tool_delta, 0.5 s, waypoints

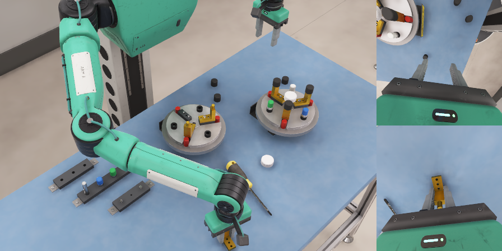R 95 1100 583, 0 100 0, -89 0 -46, 22. L 252 918 1201, 0 100 0, -66 0 75, 56. Base. Camera 1116, 0 75 66, 100 0 0

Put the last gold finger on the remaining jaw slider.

R498498484500500500478 L500500500 B500500500
